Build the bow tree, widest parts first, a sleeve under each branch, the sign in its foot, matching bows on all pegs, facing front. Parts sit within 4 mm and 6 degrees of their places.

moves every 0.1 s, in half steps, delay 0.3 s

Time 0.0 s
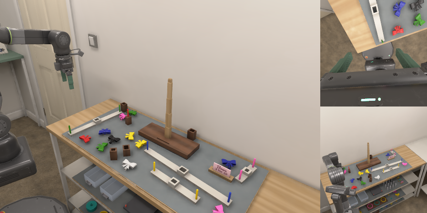C528 R384624533500600500557500418110e316538477

hold
B500498501
B501491503
B502482506
B504472509
B505464512
B506456515
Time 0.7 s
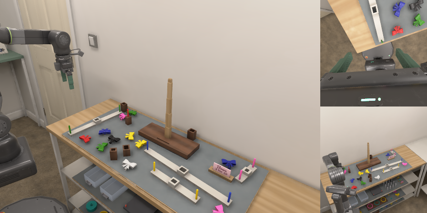C528 R386624531500600500558500419110e318538474

B506449518
B507443520
B508438521
B509435523
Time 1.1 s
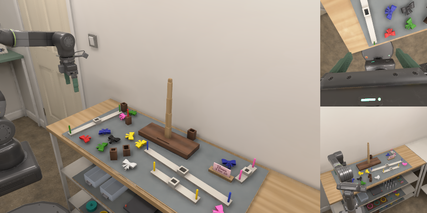C528 R395624521500600500562500421110e331538461

B509432524
B510430524
B510429524
B509430524
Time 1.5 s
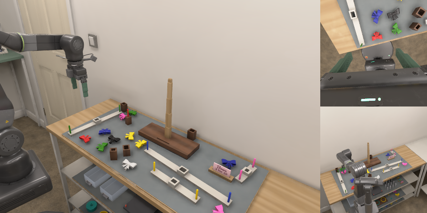C528 R411624507500600500567500426110e350538443

R500500500 B509432524
B508436522
B508440521
B507446519
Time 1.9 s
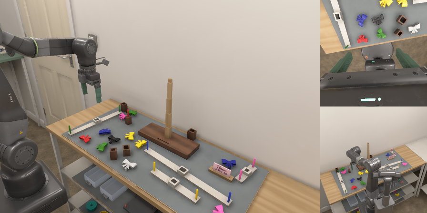C528 R426624494500600500571500430110e367538429

B506452517
B505460514
B504467511
B503476508
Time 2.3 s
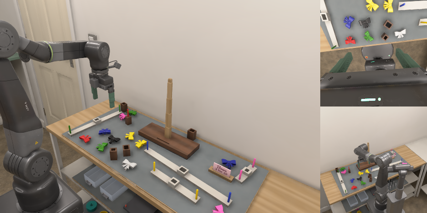C528 R443624482500600500576500435110e391538411

B502485505
hold
hold
hold
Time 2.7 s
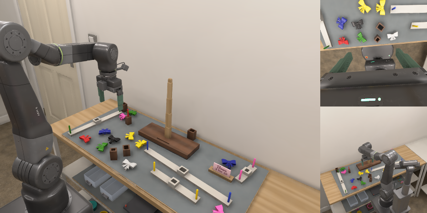C528 R450624478500600500577500437110e400538405

hold
hold
hold
R500510500e500510500
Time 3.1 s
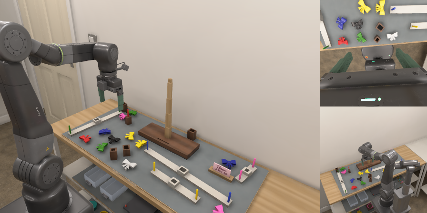C528 R450624478500600500577500437110e400538405

R500526500e500526500
R500540500e500540500
R500550500e500544502
R500552500e501544502
R500548500e500542500
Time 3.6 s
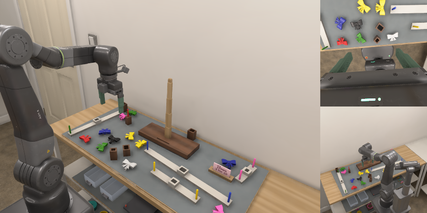C528 R450629478500600500577500437110e400543406

R500542498e500542500
R499534498e499542498
R498520500e497536495
R500506500
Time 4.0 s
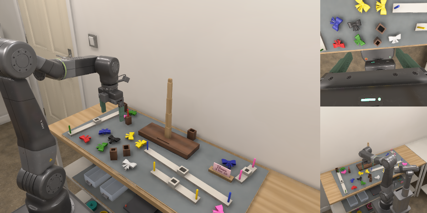C528 R450640478500600500577500437110e400552406

hold
hold
hold
hold
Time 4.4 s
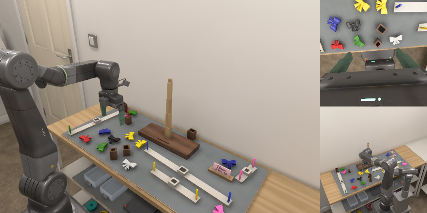C528 R450642478500600500577500437110e400557405

R502512507498498501460
R507526512493494502460
R512546517480482505460
R516558517467470508460
R518566517452458511469
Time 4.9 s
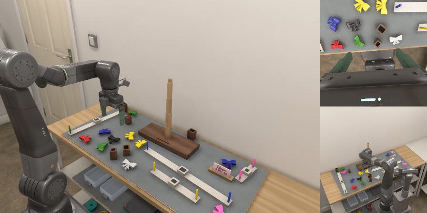C528 R450643478500600499578500437110e400557406

R519568513443450514500
R522568512440446516500
R523564508440446516500
R521560507445450513500
